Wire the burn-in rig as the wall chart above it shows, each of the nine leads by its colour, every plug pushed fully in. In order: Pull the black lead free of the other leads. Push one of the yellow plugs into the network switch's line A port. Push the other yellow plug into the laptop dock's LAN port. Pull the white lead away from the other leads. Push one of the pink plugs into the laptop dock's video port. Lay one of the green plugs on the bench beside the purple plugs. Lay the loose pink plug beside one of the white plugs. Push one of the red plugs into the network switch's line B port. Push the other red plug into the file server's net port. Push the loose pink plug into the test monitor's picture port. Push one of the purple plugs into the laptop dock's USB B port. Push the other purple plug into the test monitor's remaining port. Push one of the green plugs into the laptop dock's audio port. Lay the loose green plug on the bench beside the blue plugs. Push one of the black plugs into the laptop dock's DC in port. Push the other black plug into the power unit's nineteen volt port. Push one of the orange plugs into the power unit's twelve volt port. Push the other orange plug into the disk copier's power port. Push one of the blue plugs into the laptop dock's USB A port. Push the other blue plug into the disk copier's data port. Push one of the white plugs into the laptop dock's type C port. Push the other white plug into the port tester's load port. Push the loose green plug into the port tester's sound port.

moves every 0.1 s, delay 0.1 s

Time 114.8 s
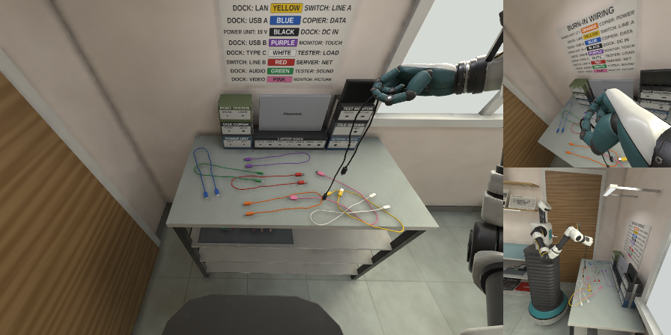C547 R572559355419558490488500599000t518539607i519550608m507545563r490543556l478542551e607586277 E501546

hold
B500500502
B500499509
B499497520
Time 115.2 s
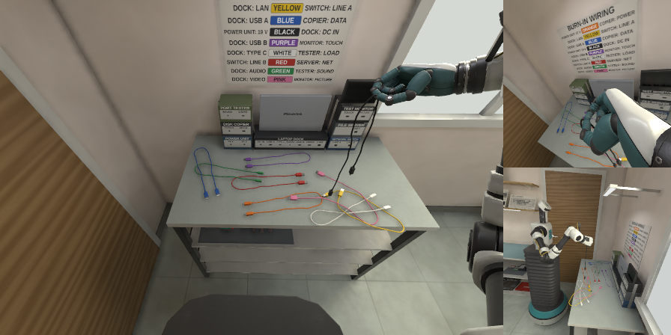C547 R572559355419558490488500599000t518539607i519550608m507545563r490543556l478542551e607586276 E501546

B498495533
B498493544
B498491555
B497490564
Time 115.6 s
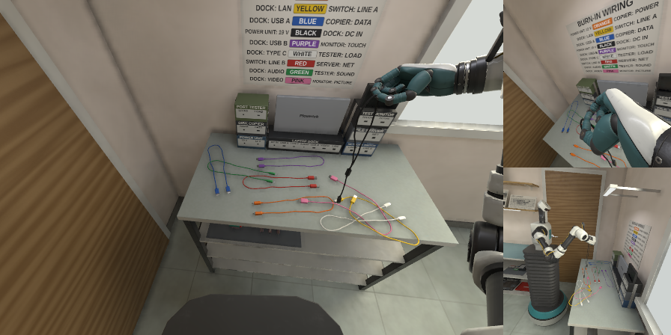C547 R572559355419558490488500599000t518539607i519550608m507545563r490543556l478542551e608586275 E501546

B497490570
B497489575
B497488578
B497488578
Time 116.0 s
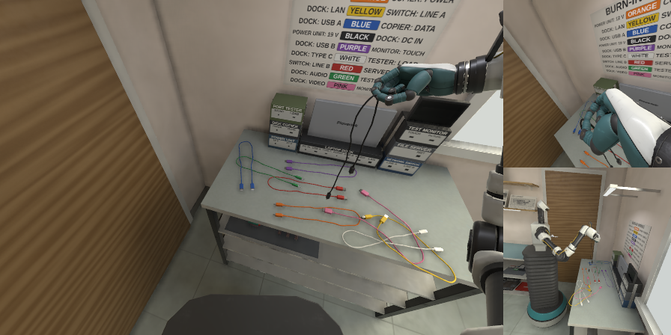C547 R572559355419558490488500599000t518539607i519550608m507545563r490543556l478542551e608586274 E501546

B497488579
B497489574
B497490568
B497491562
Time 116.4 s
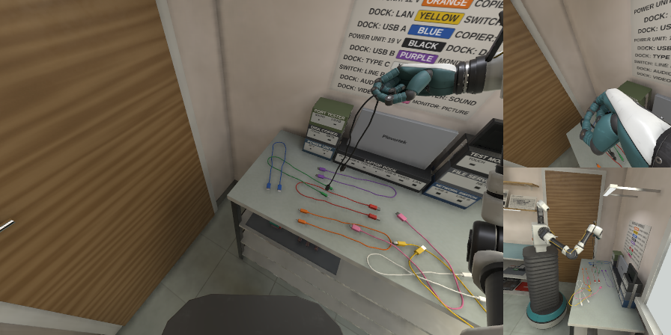C547 R572559355419558490488500599000t518539607i519550608m507545563r490543556l478542551e608586274 E501546

B498492553
B498494543
B499496531
B499497518
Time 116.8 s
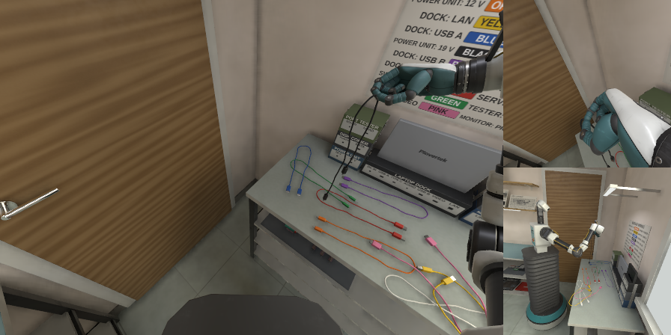C547 R572559355419558490488500599000t518539607i519550608m507545563r490543556l478542551e607586275 E501546

hold
hold
hold
hold
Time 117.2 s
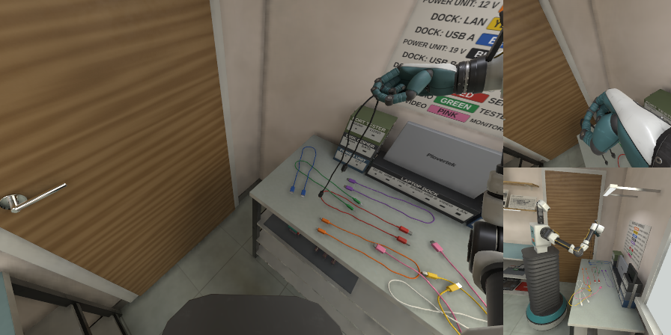C547 R572559355419558490488500599000t518539607i519550608m507545563r490543556l478542551e607586277 E501546

hold
hold
hold
hold
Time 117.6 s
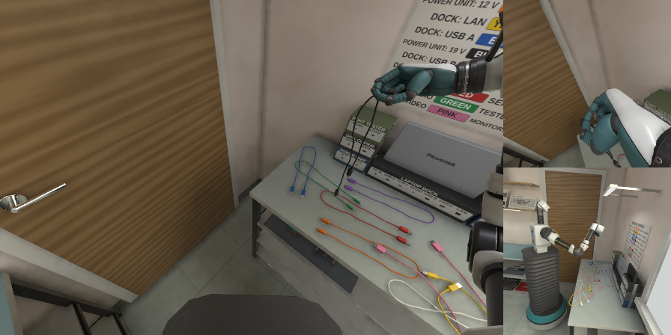C547 R572559355419558490488500599000t518539607i519550608m507545563r490543556l478542551e607586277 E501546

hold
hold
hold
E492499
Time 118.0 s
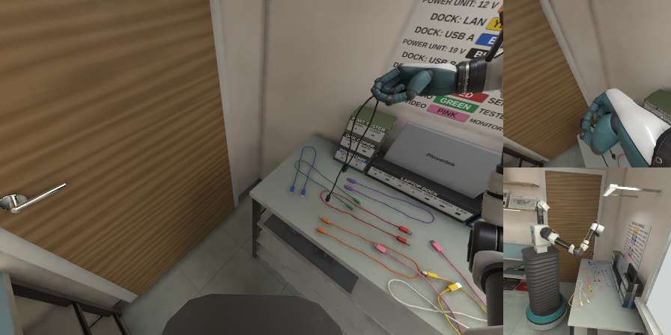C547 R572559355419558490488500599000t518539607i519550608m507545563r490543556l478542551e607586277 E501546

E470499
E437499
E403500
E378500
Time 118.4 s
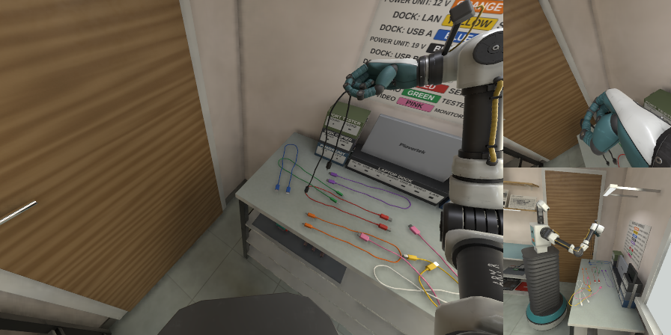C547 R552559365422558478473500596000t518539607i519550608m507545563r490543556l478542551e599586292 E492546

E366499
E369499
E388499
E420500
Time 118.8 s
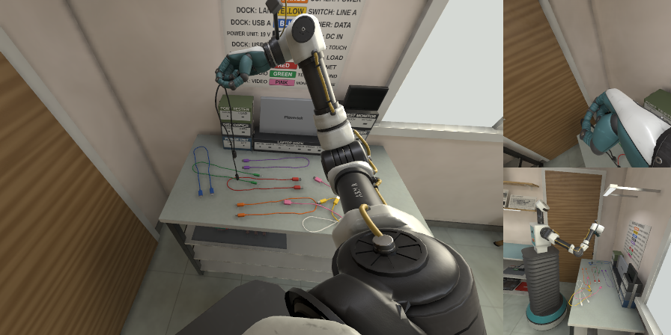C547 R473559371445558440426500568000t518539607i519550608m507545563r490543556l478542551e551586333 E461546

hold
hold
hold
hold
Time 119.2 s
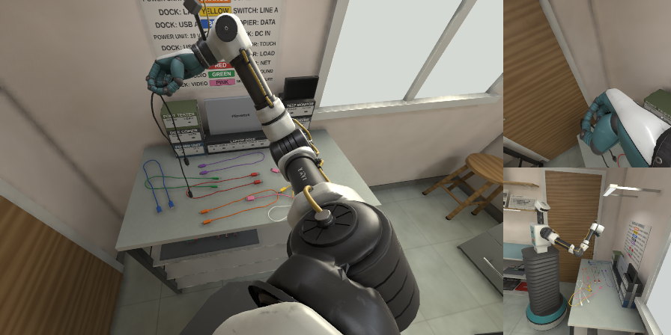C547 R444559361459558430414500551000t518539607i519550608m507545563r490543556l478542551e527586341 E449546

hold
hold
hold
hold
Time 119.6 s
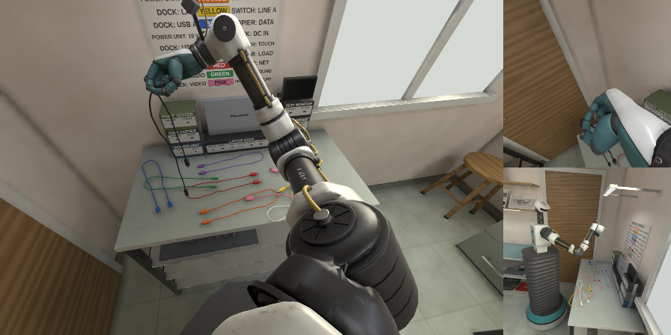C547 R443559361459558430414500550000t518539607i519550608m507545563r490543556l478542551e527586341 E449546

hold
hold
hold
hold
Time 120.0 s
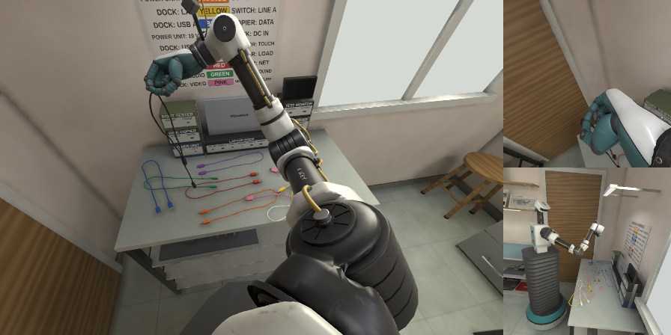C547 R443559361459558430414500550000t518539607i519550608m507545563r490543556l478542551e527586341 E449546

hold
hold
hold
hold
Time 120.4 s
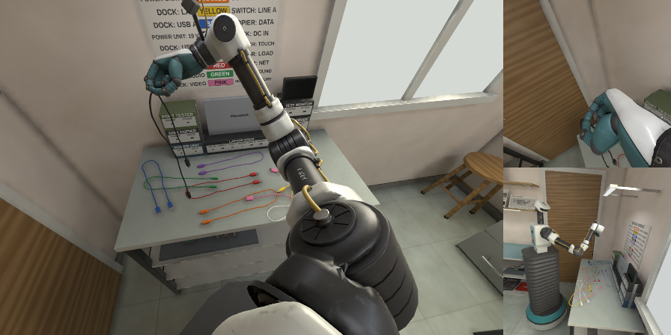C547 R443559361459558430414500550000t518539607i519550608m507545563r490543556l478542551e527586341 E449546

hold
hold
hold
hold
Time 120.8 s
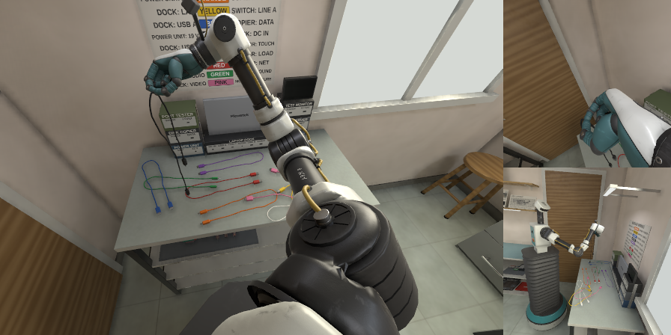C547 R443559361459558430414500551000t518539607i519550608m507545563r490543556l478542551e527586341 E449546

hold
hold
hold
hold
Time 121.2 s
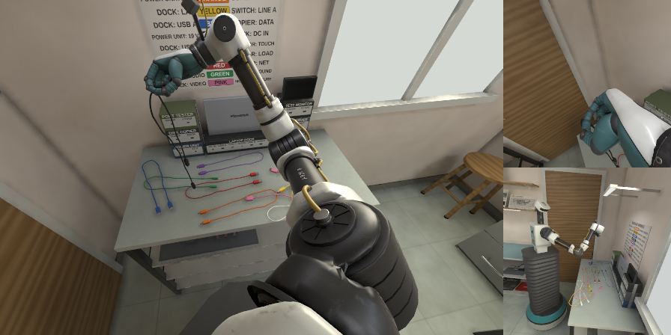C547 R443559361459558430414500551000t518539607i519550608m507545563r490543556l478542551e527586341 E449546

hold
hold
hold
hold
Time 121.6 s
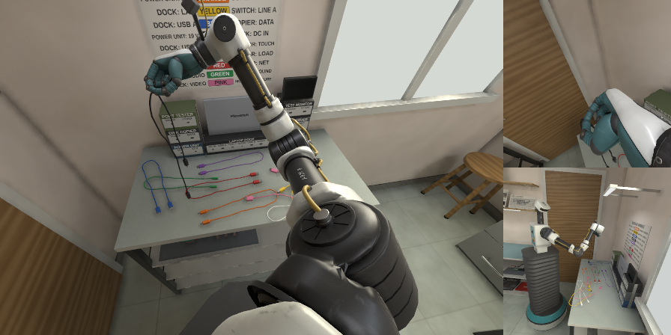C547 R443559361459558430414500551000t518539607i519550608m507545563r490543556l478542551e527586341 E449546

hold
hold
hold
hold
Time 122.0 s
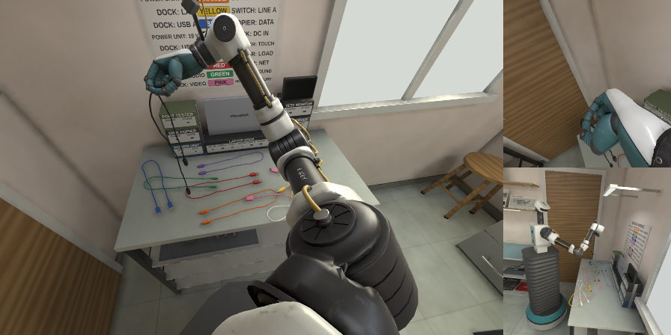C547 R443559361459558430414500551000t518539607i519550608m507545563r490543556l478542551e527586341 E449546

hold
hold
hold
hold
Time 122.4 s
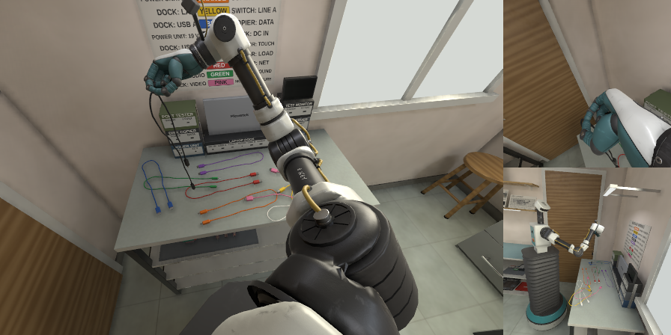C547 R443559361459558430414500551000t518539607i519550608m507545563r490543556l478542551e527586341 E449546

hold
hold
hold
hold
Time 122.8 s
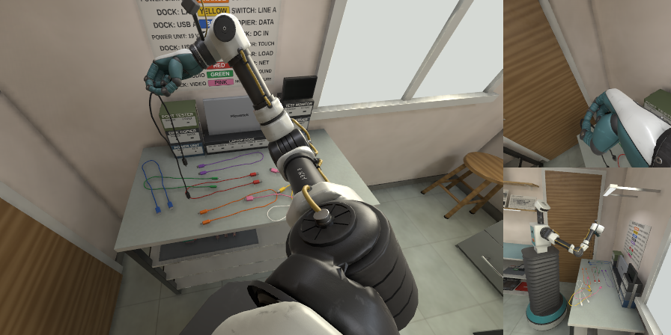C547 R443559361459558430414500550000t518539607i519550608m507545563r490543556l478542551e527586341 E449546

hold
hold
hold
hold
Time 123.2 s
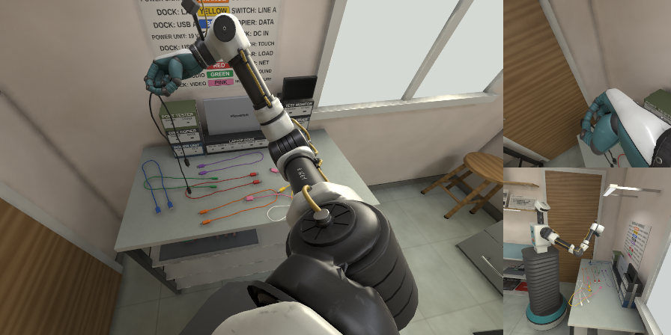C547 R443559361459558430414500551000t518539607i519550608m507545563r490543556l478542551e527586341 E449546

hold
hold
hold
hold
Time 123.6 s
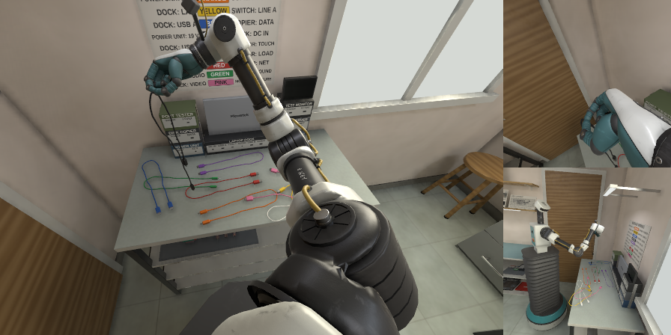C547 R443559361459558430414500550000t518539607i519550608m507545563r490543556l478542551e527586341 E449546

hold
hold
hold
hold
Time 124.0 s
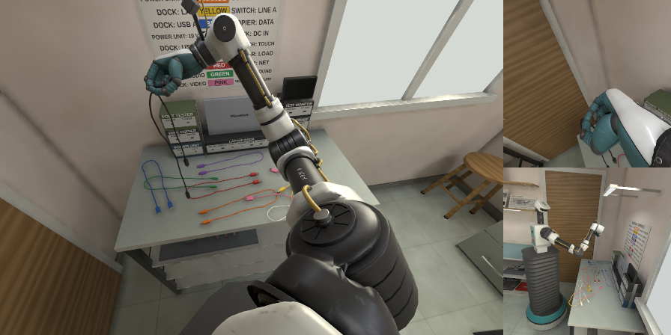C547 R443559361459558430414500551000t518539607i519550608m507545563r490543556l478542551e527586341 E449546

hold
hold
hold
hold
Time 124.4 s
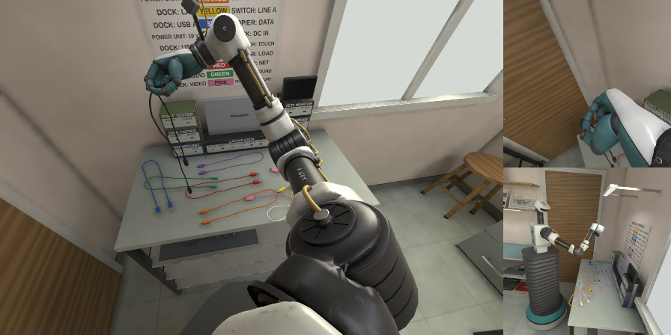C547 R443559361459558430414500551000t518539607i519550608m507545563r490543556l478542551e527586341 E449546

hold
hold
hold
hold
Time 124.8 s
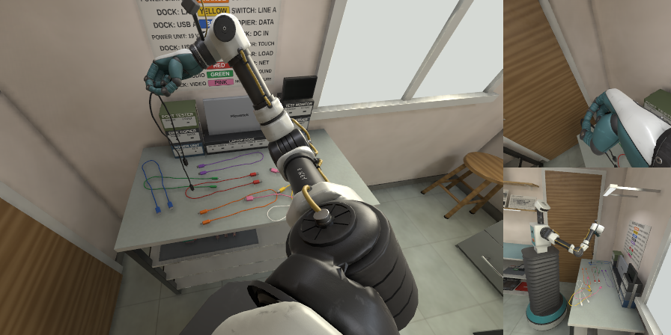C547 R443559361459558430414500550000t518539607i519550608m507545563r490543556l478542551e527586341 E449546

hold
hold
hold
hold
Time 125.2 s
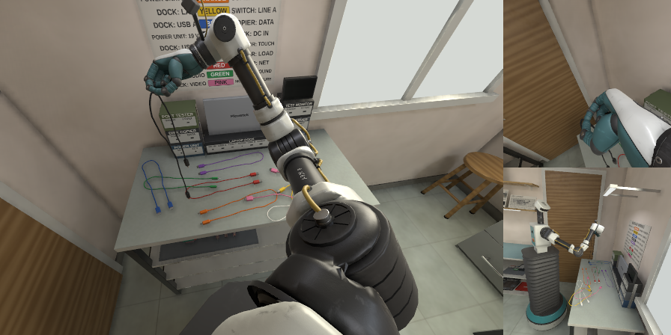C547 R443559361459558430414500551000t518539607i519550608m507545563r490543556l478542551e527586341 E449546

hold
hold
hold
hold
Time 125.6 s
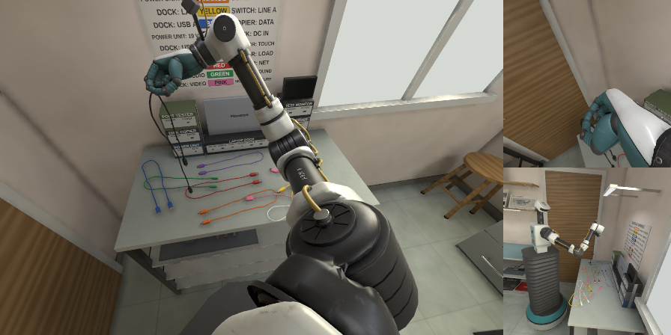C547 R443559361459558430414500550000t518539607i519550608m507545563r490543556l478542551e527586341 E449546

hold
hold
hold
hold
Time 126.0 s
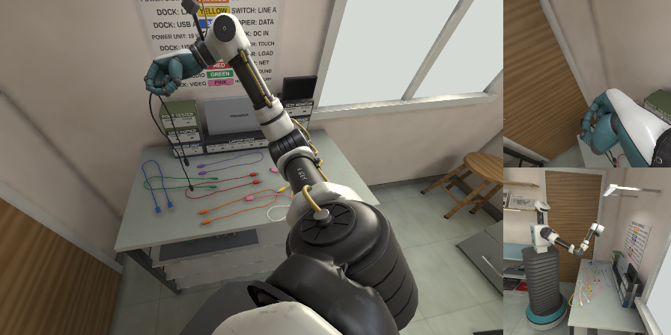C547 R443559361459558430414500550000t518539607i519550608m507545563r490543556l478542551e527586341 E449546

hold
R495497495
R489496492501500500500
R482495488502500499500
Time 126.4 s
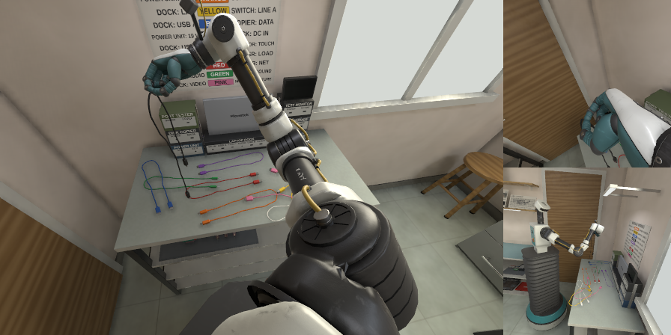C547 R442559360459558430414500551000t518539607i519550608m507545563r490543556l478542551e526586341 E449546

R476495486
R471495483502501499500
R467495481502501499500
R466498479503501499500
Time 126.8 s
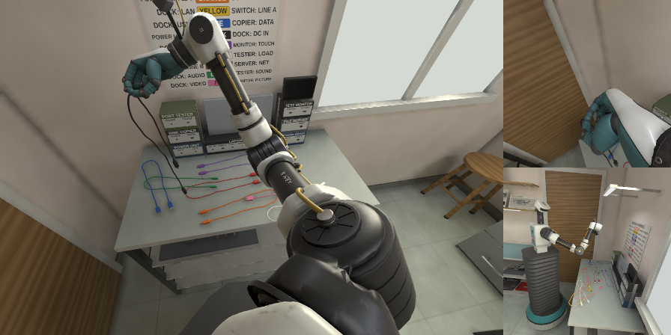C547 R431557355459561432414500551000t518539607i519550608m507545563r490543556l478542551e513589339 E449546

R466501479503500499500
R468505479503500498500
R469510480503501498500
R472517481504501498500
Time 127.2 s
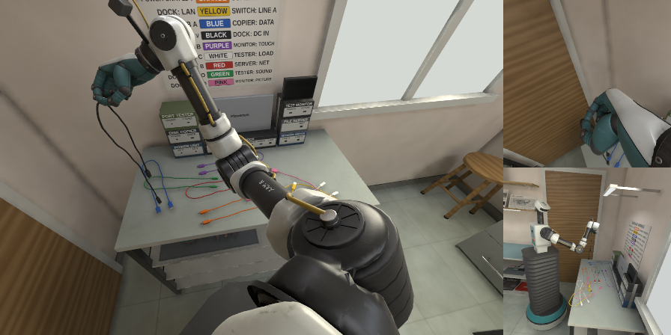C546 R417559347461564434414500551000t518539607i519550608m507545563r490543556l478542551e495592332 E449546

R476523482504500498500
R482528484504500498500
R488532487504500498500
R497534490504500498500
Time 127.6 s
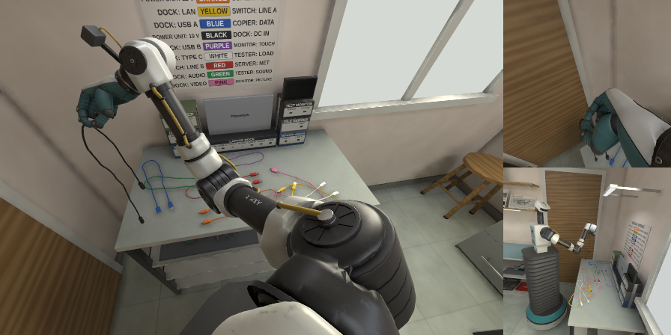C546 R408571341462568438414500552000t518539607i519550608m507545563r490543556l478542551e484598322 E449546

R506534494505500498500
R514533497505500497500
R520530500504500497500
R523528502504500497500
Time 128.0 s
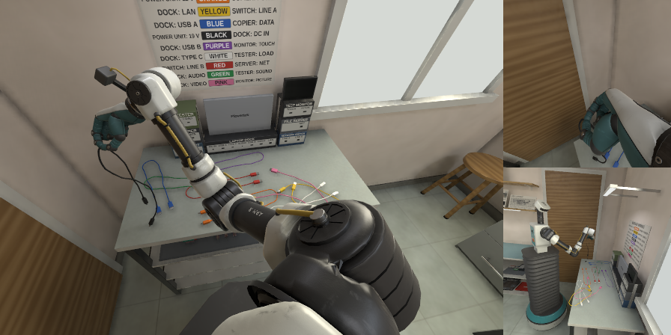C546 R411586340465574442414500552000t518539607i519550608m507545563r490543556l478542551e487608315 E449546

R525528502504500498500
R525528502504500498500
R525527503503500498500
R524528503502500498500
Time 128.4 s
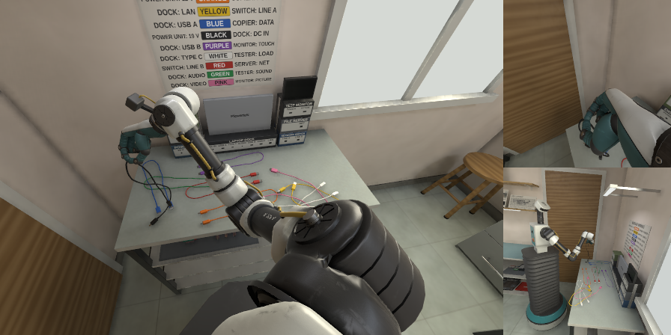C546 R422598341467578447415499552000t518539607i519550608m507545563r490543556l478542551e501616315 E449546

R524528503502500498500
R524528503503500498500
R524528503
R524528503502500499500
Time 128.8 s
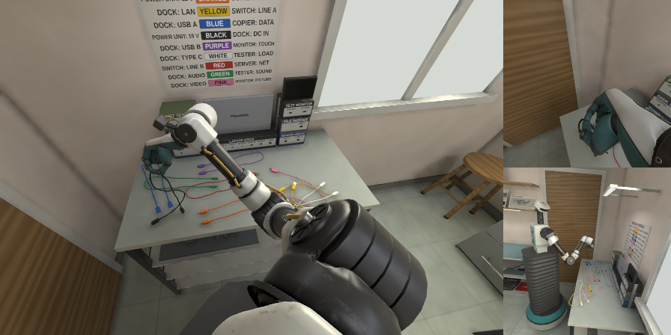C546 R432611344469581449415500552000t518539607i519550608m507545563r490543556l478542551e517620316 E449546

R525528503503500499500
R526527503503500498500
R525524503502499498500
R516514502501500499500
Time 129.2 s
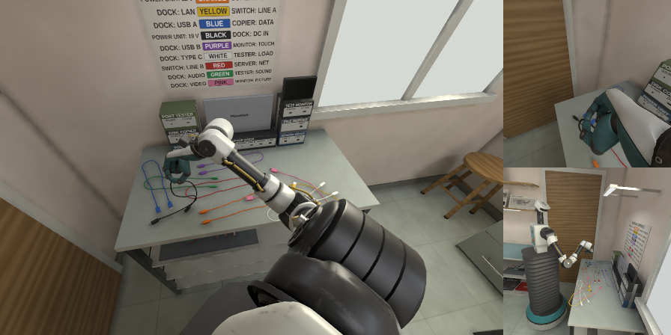C546 R443623346471583452415500552000t518539607i519550608m507545563r490543556l478542551e536620316 E449546

hold
hold
hold
R499499499
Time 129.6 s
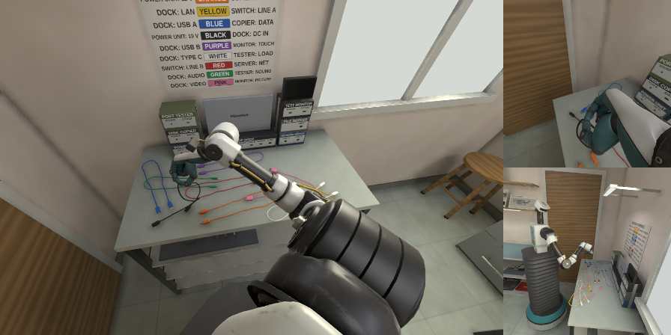C546 R445626346471583453415500552000t518539607i519550608m507545563r490543556l478542551e542618316 E449546

hold
R499500500
hold
hold
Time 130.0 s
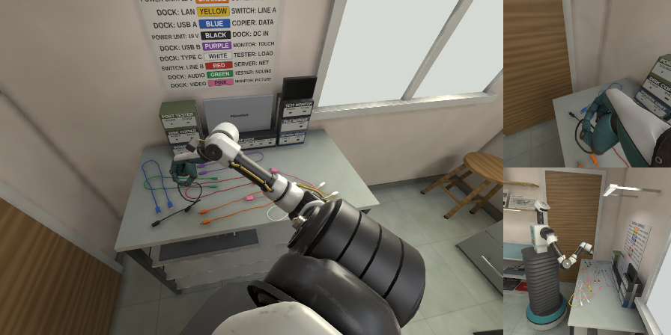C546 R445626346471583453415500552000t518539607i519550608m507545563r490543556l478542551e542618316 E449546

R499498499501500500500
hold
R502500499
R512509500501500499500
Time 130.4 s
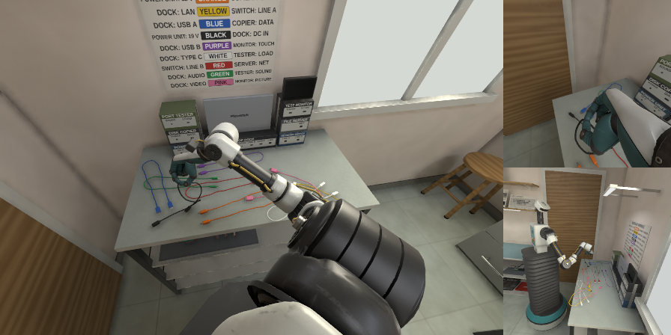C546 R445626346471584453415500552000t518539607i519550608m507545563r490543556l478542551e542618316 E449546

R522519502502500499500
R527524503503500499500
R528525504503500498500
R527525503503500498500
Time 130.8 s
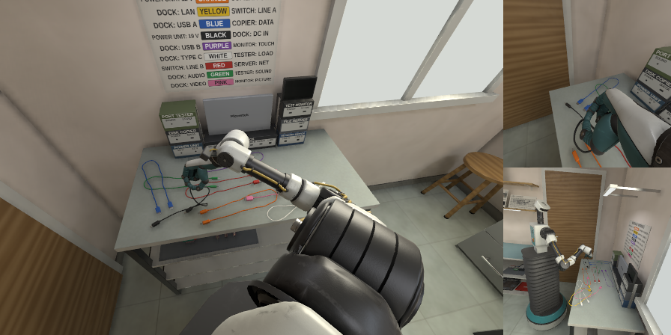C546 R454635348473585456415500552000t518539607i519550608m507545563r490543556l478542551e554614316 E449546

R527525504503500498500
R527525504502500498500
R527525505503500498500
R527525504503500499500
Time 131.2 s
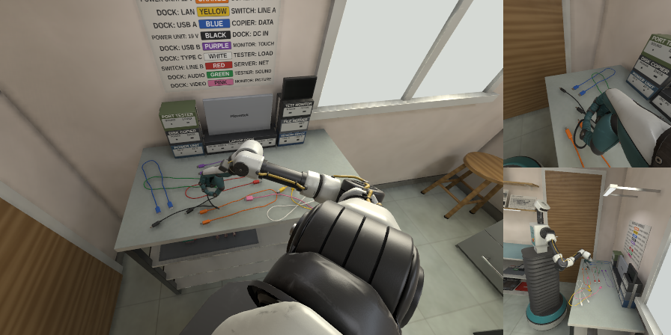C546 R466646350475588459415500552000t518539607i519550608m507545563r490543556l478542551e567604317 E449546

R526526504503500499500
R526527504503500498500
R526527504503500498500
R525526504502500498500
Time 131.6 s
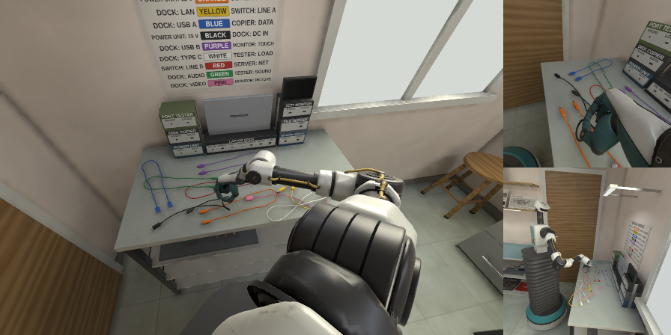C546 R476656352477590462414499552000t518539607i519550608m507545563r490543556l478542551e575597316 E449546

R524525504502500498500
R522523503503500498500
R518519502
R512513502
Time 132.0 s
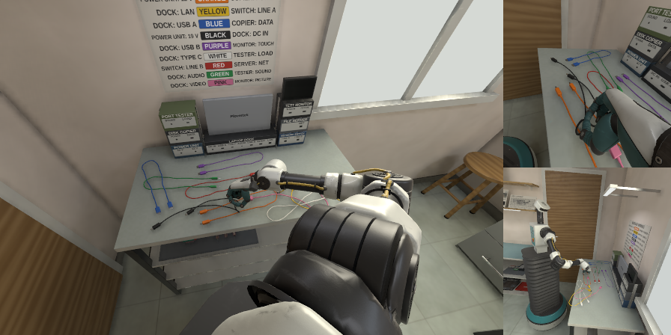C546 R488669354479592466414500552000t518539607i519550608m507545563r490543556l478542551e579594315 E449546

R508509501501500499500i505481484
R504504500t502515489i503488489m500500502r500499502l500499501
Rt500501496i500504497m500500505r500496504l501498505
Rt499490499i498515500m500498508r500498508
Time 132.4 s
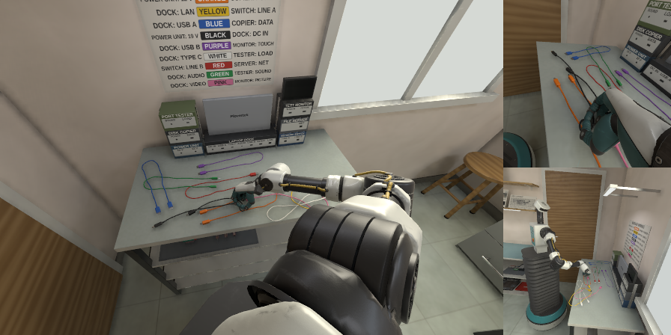C546 R491672355480592467414500552000t518539607i519551607m507545564r490542557l478541552e579595314 E449546

Rt499487501i498516501m500499508r500499507l500499506
Ri498514501l500499504
Rt500496500i499505500m500500504r500500502
Ri500500501r500500501
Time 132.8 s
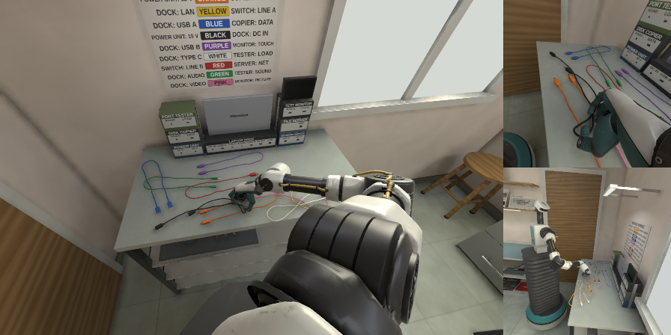C546 R491672355480592467414500552014t517527607i517568607m507543573r490540565l479539559e579595314 E449546

Ri500498501
Ri500499500
R499498499
R499490500
R499482500
R499478499
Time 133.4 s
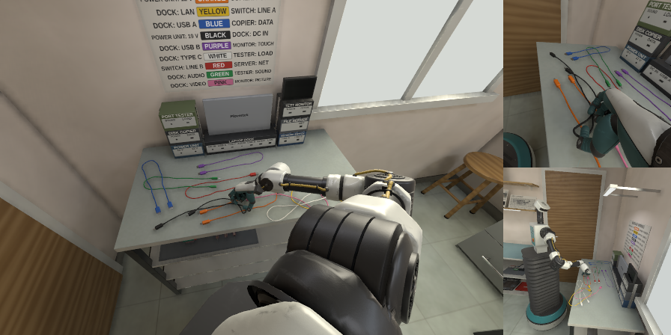C546 R491671355480592467414500552013t517527606i517567608m507543575r490540566l479539559e580593315 E449546

R500479499
R500480499
R499484500500501500500
R497490498e476449529
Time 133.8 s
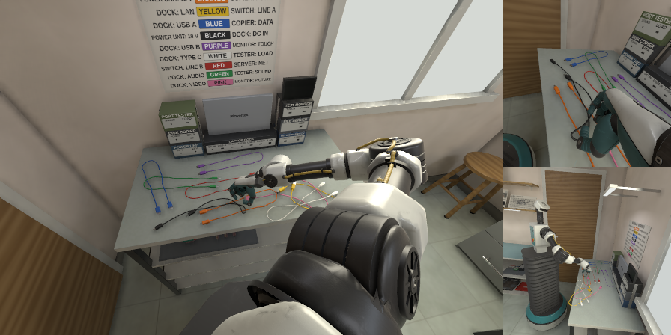C546 R491662355480592467414500552013t517527606i517567608m507543575r490540566l479539559e580573325 E449546

Re483472517
Re493491506
Re497497502
Re497497502
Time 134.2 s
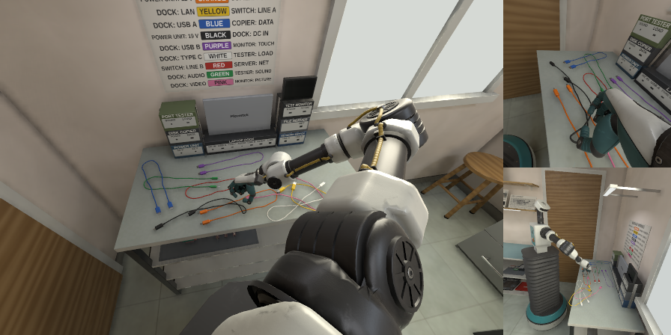C547 R491660355479592467415500552013t517527606i517567608m507543575r490540566l479539559e574561332 E449546

Re497497502
Re497497502
R498498498e500501500
R498497497e503504498
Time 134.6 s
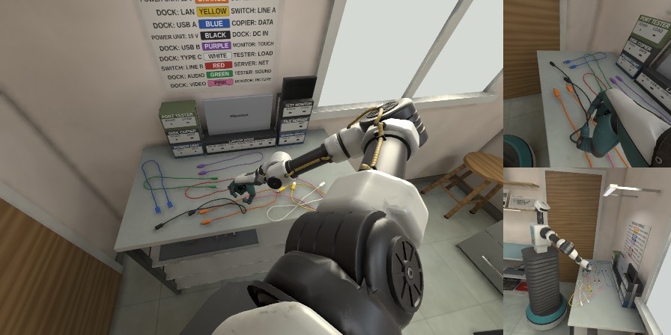C546 R491660355479592467415500552013t517527606i517567608m507543575r490540566l479539559e574561332 E449546

R498497497500499500500e502502499
Re499499500
hold
hold
